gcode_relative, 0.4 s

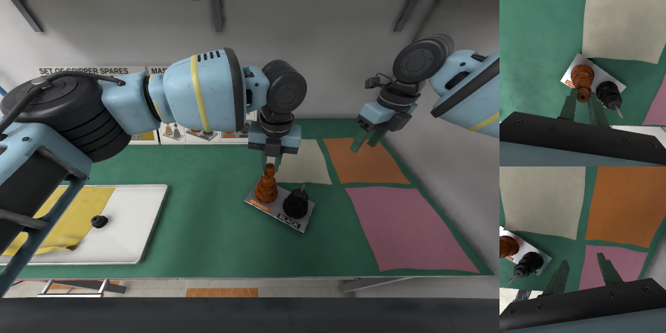R 544 -318 1003, 0 0 -100, 35 -94 0, 53. L 489 -55 974, 0 0 -100, -18 -98 0, 21. Base. Head 0 49. Camera 191 0 1310, 66 0 -75, 0 -100 0

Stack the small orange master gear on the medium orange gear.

T2 G91 G1 X-0.1 Y0.1 Z-9.9 A0.0 B0.0 C0.0 S1.4
